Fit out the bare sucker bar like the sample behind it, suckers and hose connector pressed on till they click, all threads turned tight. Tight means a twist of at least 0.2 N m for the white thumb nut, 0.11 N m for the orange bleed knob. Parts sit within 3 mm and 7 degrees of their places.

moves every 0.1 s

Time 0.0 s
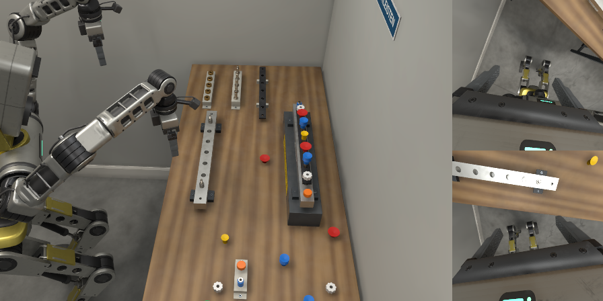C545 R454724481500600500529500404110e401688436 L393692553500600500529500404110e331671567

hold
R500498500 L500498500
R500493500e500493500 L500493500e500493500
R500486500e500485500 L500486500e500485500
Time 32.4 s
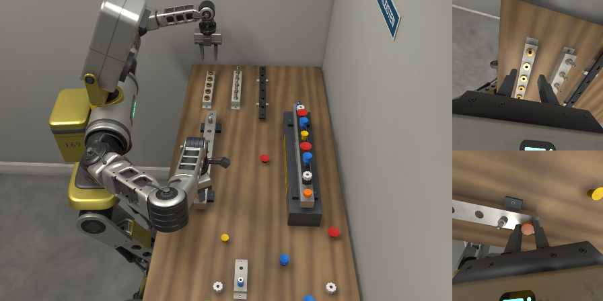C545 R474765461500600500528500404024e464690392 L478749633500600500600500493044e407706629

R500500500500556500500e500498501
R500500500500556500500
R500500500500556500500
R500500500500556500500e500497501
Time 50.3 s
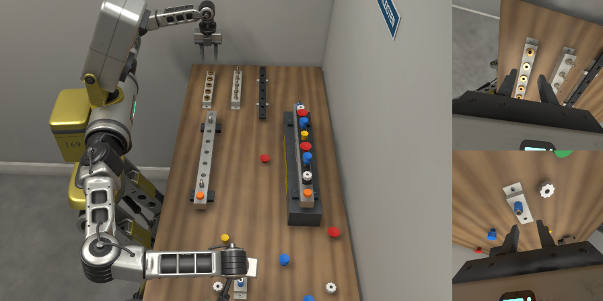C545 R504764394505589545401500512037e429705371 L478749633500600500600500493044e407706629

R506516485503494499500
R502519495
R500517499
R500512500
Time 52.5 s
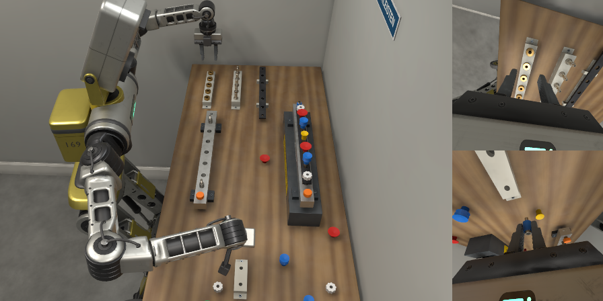C545 R501761420503588548400500507016e431704371 L478749633500600500600500493044e407705629

R492494554
R492493553
R492493553
R492493553
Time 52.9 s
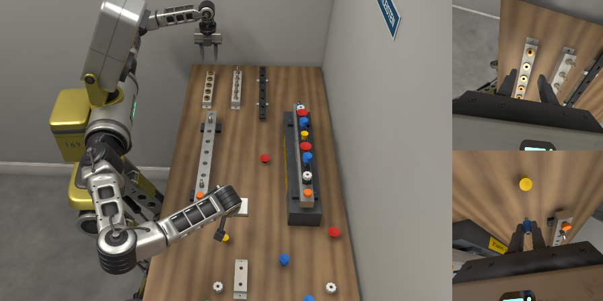C545 R498758443503588548400500507016e437701373 L478749633500600500600500493044e407706629

R492494554e527485513
R492494554e531484517
R492493554e533483521
R492493553
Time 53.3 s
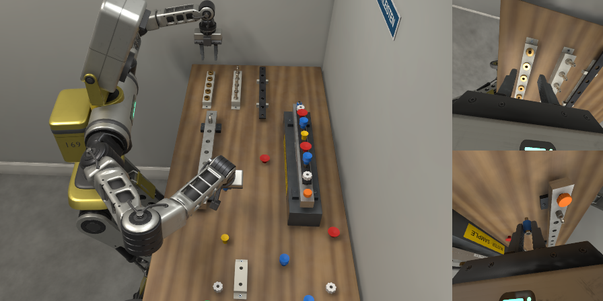C545 R494755466503588547400500506016e450694380 L478749633500600500600500493044e407706629

R492493553
R493493553
R492494554
R492494554e531482541
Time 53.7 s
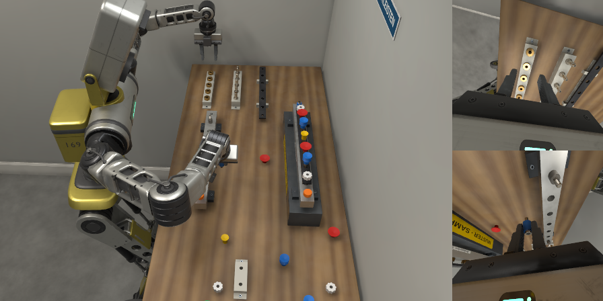C545 R491753489503588548400500506016e465687394 L478749633500600500600500493044e407706629

R492493553e528482545
R493493553e524484547
R492493553e521488550
R492493553e517489551
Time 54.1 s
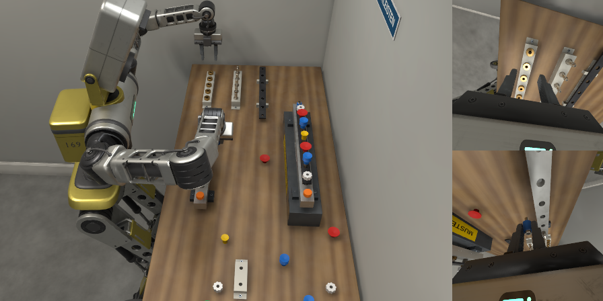C545 R488750512503588548400500507016e476681415 L478749633500600500600500493044e407706629

R492493553e513490551
R493494553e510494552
R493494554e506496552
R492496554e503499552
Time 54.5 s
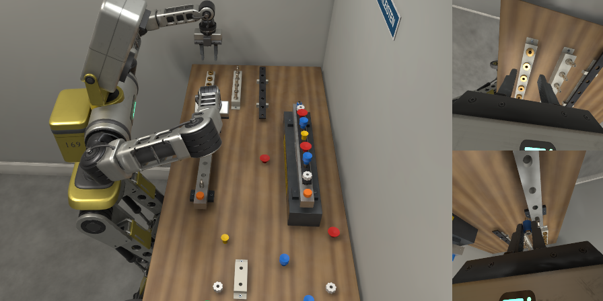C545 R485748535503588548400500506016e481678437 L478749633500600500600500493044e407706629

R492499553e500502552
R492506552e499508551
R493513550e497512549
R495521540e496515541
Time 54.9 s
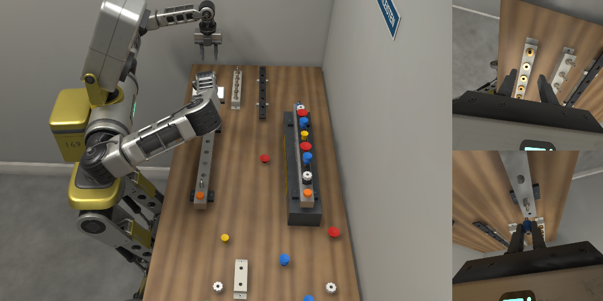C545 R481751557503588548400500506016e481681459 L478749633500600500600500493044e407705629

R497527528
R499526515
R500519506
R500510501
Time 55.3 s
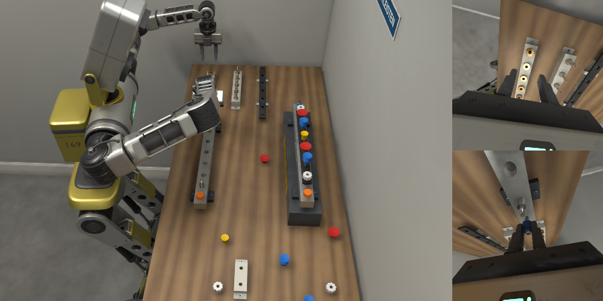C545 R481760563503588548400500507016e480687469 L478749633500600500600500493044e407706629

hold
hold
hold
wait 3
R501501506
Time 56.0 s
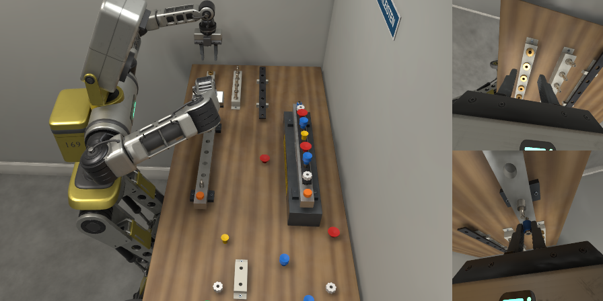C545 R481761563503588548400500507016e480687469 L478749633500600500600500493044e407706629

R502502512
R501503510
R500504503
R500506499
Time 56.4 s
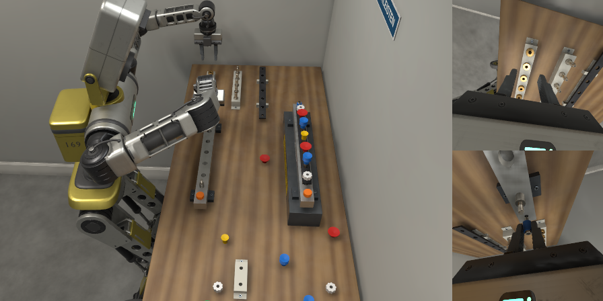C545 R481762566503588548400500507016e479689472 L478749633500600500600500493044e407706629

R500508500
R500509501
R501508500
R501508500
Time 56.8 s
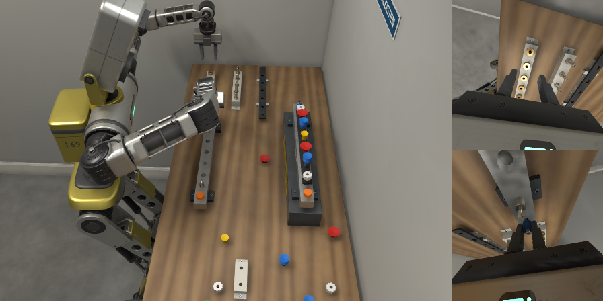C545 R481764566503587549400500507016e479690472 L478749633500600500600500493044e407705629

hold
hold
R501512500499500500500
R501518500
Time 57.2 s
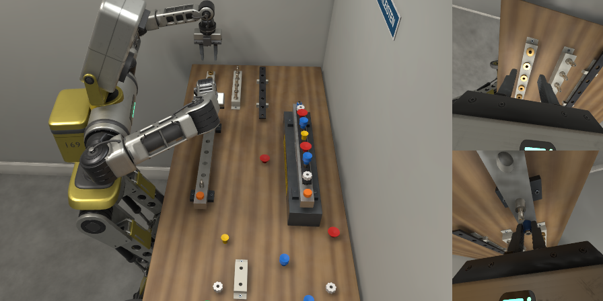C545 R481765566503587549400500507016e480691472 L478749633500600500600500493044e407705629

R501521500498500500500
R501524500
R501521499
R501518499
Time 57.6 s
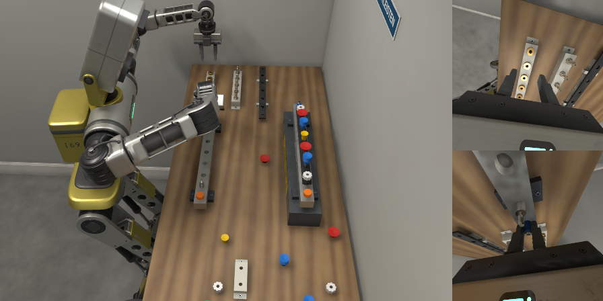C545 R481766566503586550400500506016e480692472 L477749633500600500600500493044e407705629

R501509499
R501500499497500500500
R501497499
R501496499
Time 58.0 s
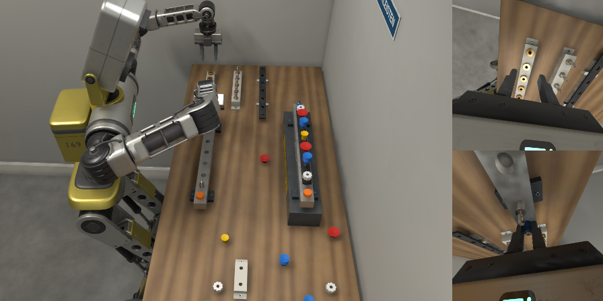C545 R481766566503588548400500506016e480692472 L478749634500600500600500493044e407706629

hold
hold
hold
R501496499500500500513
hold
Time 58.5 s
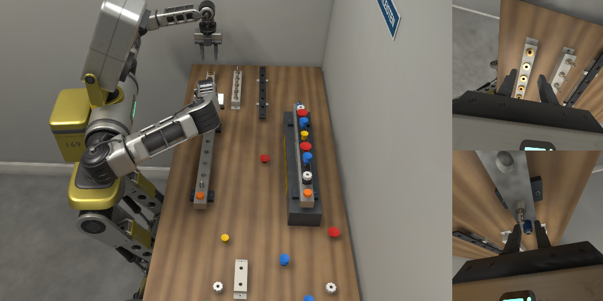C545 R481765566503587548400500506029e480692472 L478749633500600500600500493044e407706629

R500497499
hold
hold
hold
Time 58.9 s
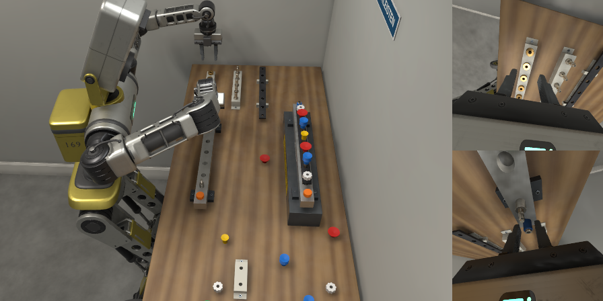C545 R481765566503588548400500506029e480691472 L478749633500600500600500493044e407706629

R500490500 L500503494
R501480498500500500517 L499507486
R503476489499500500500 L498512473
R505480478497500500500 L498517462
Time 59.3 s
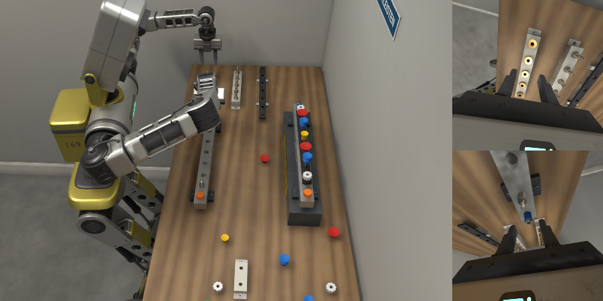C545 R482757563503588547400500506046e480687470 L477753625500600500600500493044e406705629

R508485463496500500500 L498521455
R511491451496500500500 L497523452
R513495445496500501500e505487454 L498523452
R513497443495500501500 L498523454
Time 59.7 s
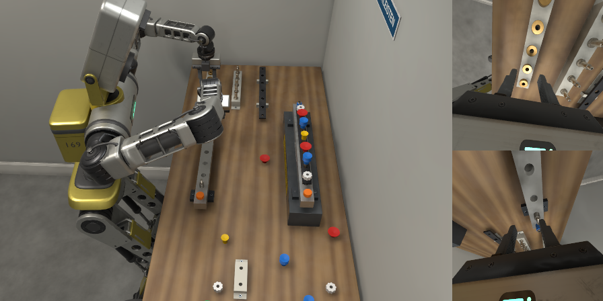C545 R486753542503591542400500506046e482681453 L476763605500600501600500493044e408707629

R513498443495500501500 L498523464
R513498444495500501500 L498521475
R513498443495500500500 L499518487
R513498443495500500500 L500514496
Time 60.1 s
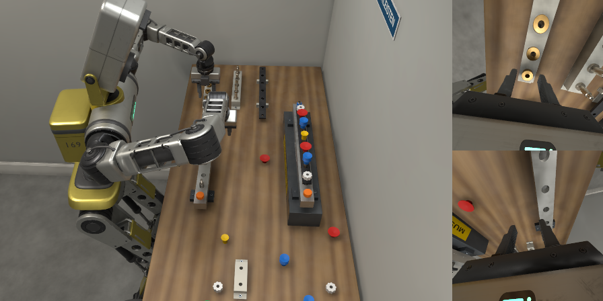C545 R492752518503593536400500506046e481679433 L475771596500600500600500493044e412709629

R513498444495500500500e489498456 L500508500
R513498444495500501500e487499458
R513498443495500501500e485502460
R513498443495500500500e482503460
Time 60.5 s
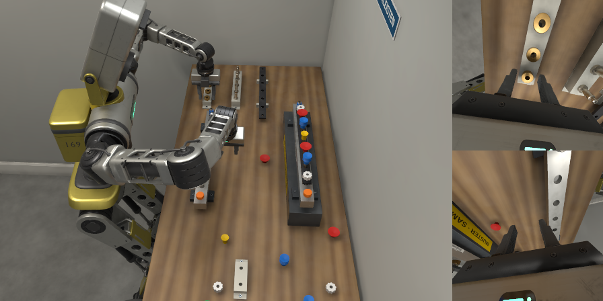C545 R497751494502596529400500506046e475679414 L475773596500600500600500493044e412709629

R513498444495500500500
R513497444495500501500
R513498443494500501500 L500500500
R513498443494500500500
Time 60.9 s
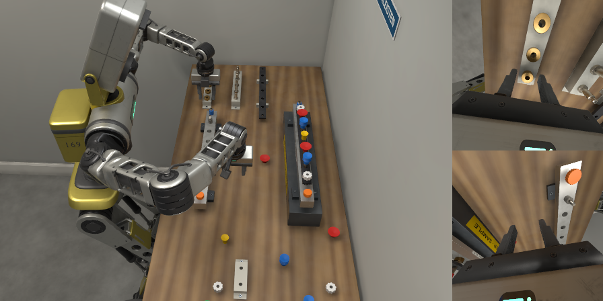C545 R502750469501597522400500506046e466682398 L475772596500600500600500493044e412709629

R513497444495500500500e478505474
R514497444495500500500e479504478
R513497444495500500500e480506480
R513498444495500500500e481507482
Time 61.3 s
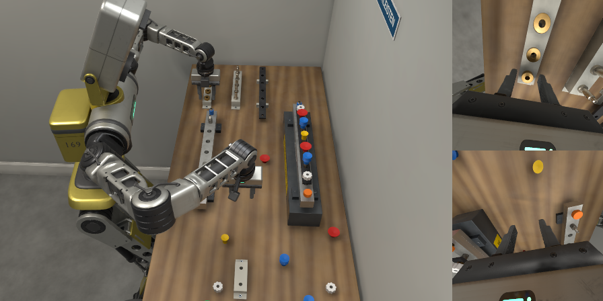C545 R508749445501599516400500506046e457685388 L475772596500600500600500493044e412709629

R513498444495500500500e484506486
R513497443495500501500
R513496443495500500500
R513497444495500500500
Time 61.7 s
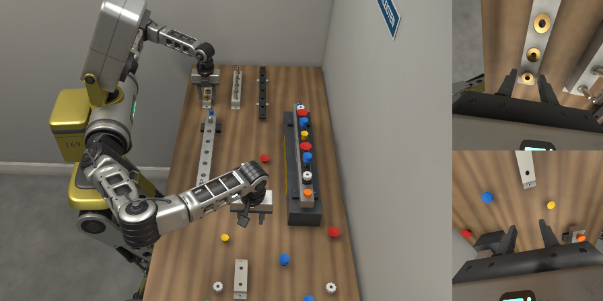C545 R513748421501600510400500506046e450688382 L475772596500600500600500493044e412709629

R513498444495500500500
R513498445495500501500
R513499447495500500500e498500499
R512501452495500500500e501503500
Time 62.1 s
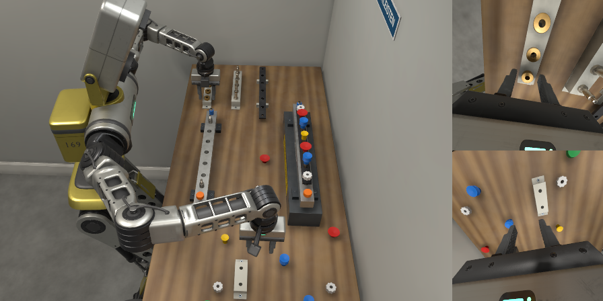C545 R519747398500600503400500506046e448690380 L475772596500600500600500493044e412709629

R508504466496500500500e503506500
R504507481
R502505492
hold
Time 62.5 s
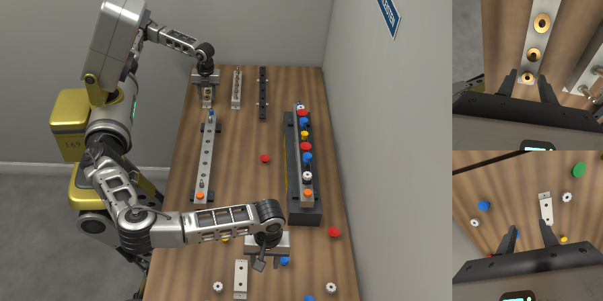C545 R520749390500600501400500506046e449692380 L475772596500600500600500493044e412709629

hold
hold
hold
L500500500500500500460
L500500500500500500460
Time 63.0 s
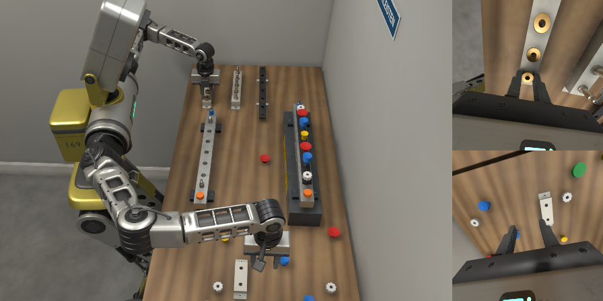C545 R520749390500600500400500506046e449692380 L475772596500600500600500493023e412709629

L500500500500500500477
hold
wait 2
L500488500
L500475499
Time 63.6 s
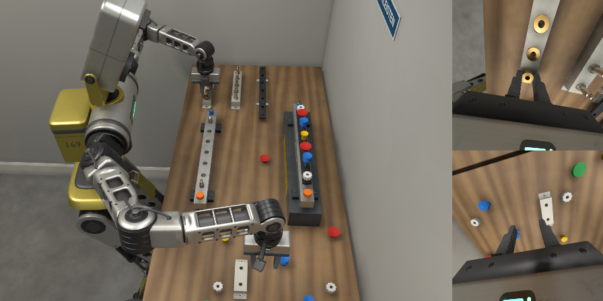C545 R520749390500600500400500506046e449692380 L475769596500600500600500493022e412709629

L500467495
L500466488
L501469474
L501474462
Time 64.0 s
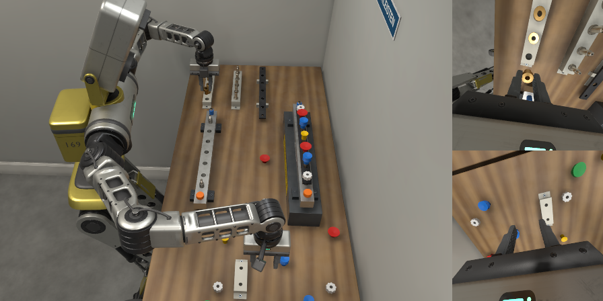C545 R520749390500600500400500506046e449692380 L475755588500600500600500493022e415709628

L501482454
L501488449e540506492
L501493447
L501496447
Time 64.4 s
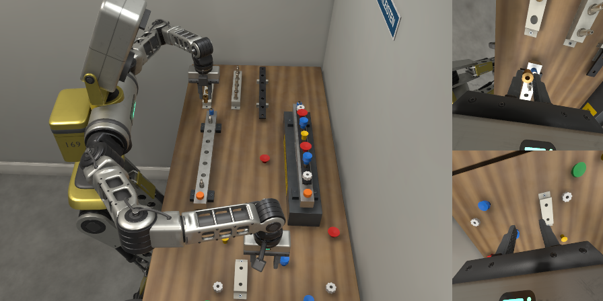C545 R520749390500600500400500506046e449692380 L476751567500600501600500493022e432712624

L500499447
L500500446e549502472
L501500446e546492471
L501499447e543487468
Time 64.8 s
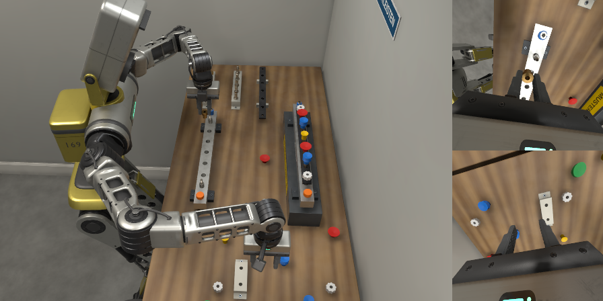C545 R520749390500600500400500506046e449692380 L476751544500600501600500493022e453712613

L501499447e541490463
L501500447e539494456
L501499447
L500499447e530490453
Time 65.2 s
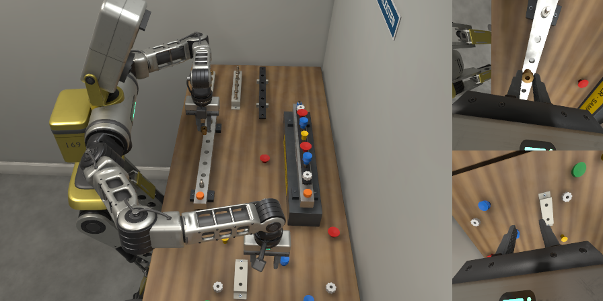C545 R520749390500600500400500506046e449692380 L476750521499600501600501493022e470709594

L500500447e525486451
L501501447e521489450
Re500501500 L501504448e516496450
L500509449
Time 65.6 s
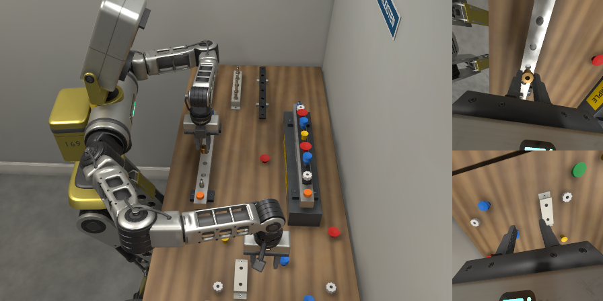C545 R520749390500600500400500506046e449691380 L476752499500600501600500493022e479705572

L500515456
L501520466
L501521480
L500516491
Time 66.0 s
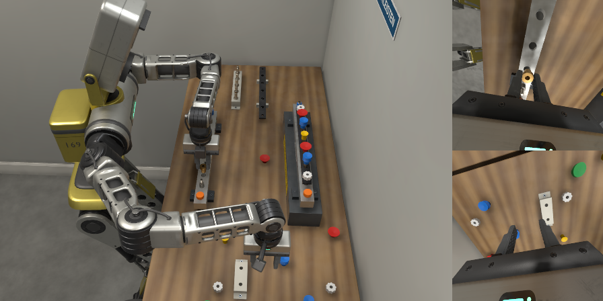C545 R520749390500600500400500506046e449692380 L476760486500600500600500493022e481708558

L500509498
hold
hold
hold
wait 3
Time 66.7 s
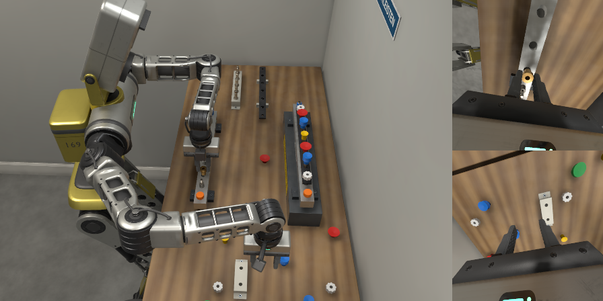C545 R520749390500600500400500506046e449692380 L476761486500600500600500493022e481709558

L499502500
L498505500
L499507500
L500509500
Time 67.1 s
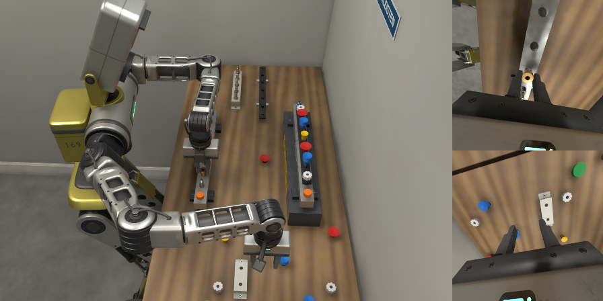C545 R520749390500600500400500506046e449692380 L476763486500600500600500493022e481710558

L500512500
L500513500
L500508500
hold
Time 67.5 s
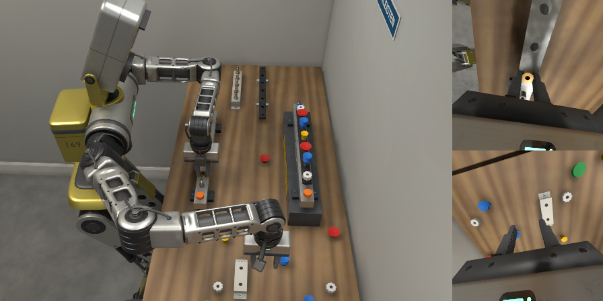C545 R520749390500600500400500506046e449692380 L476767486500600500600500493022e481713558

hold
L500501500500500500513
hold
hold
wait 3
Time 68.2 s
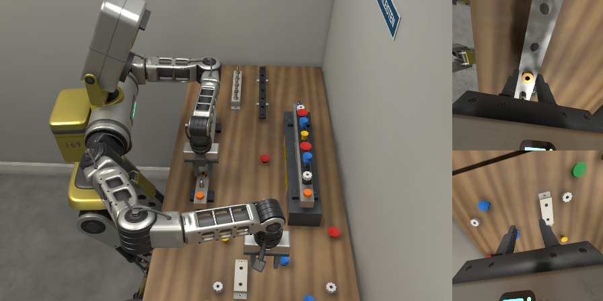C545 R520749390500600500400500506046e449692380 L476767486500600500600500493035e481713558

L500495500
L500489502500500500509
L500481507
L500476516
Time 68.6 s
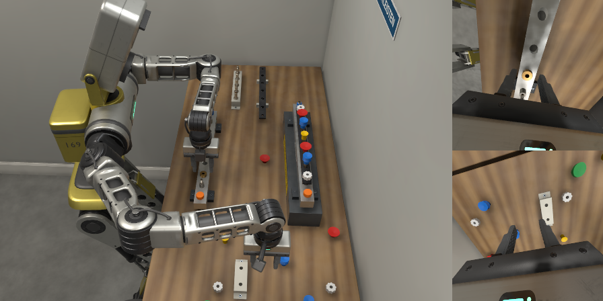C545 R520749390500600500400500506046e449692380 L476762488500600500600500493044e481711559

L500479531
L500484544
L499491552
L499495554
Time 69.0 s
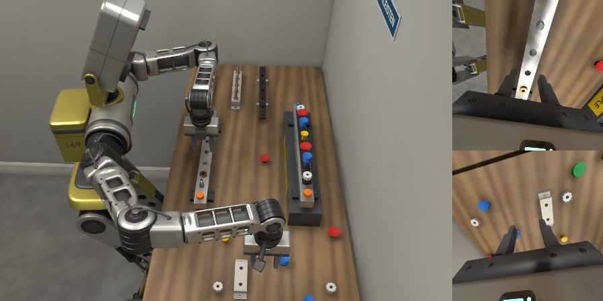C545 R520749390500600501400500506046e449692380 L476756507500600500600500493044e478707576

L500499555
L500500555
L500500555
L500499555
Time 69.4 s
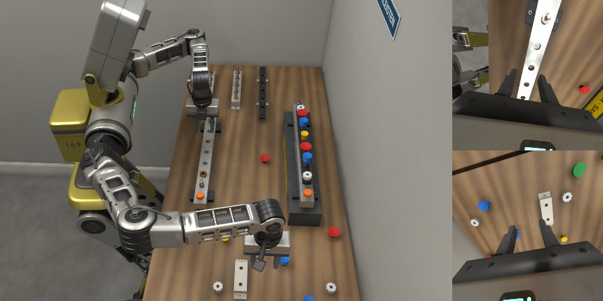C545 R520749390500600501400500506046e449692380 L476755530500600500600500493044e467708599

L500499555
L500499555
L500500555
L500500555
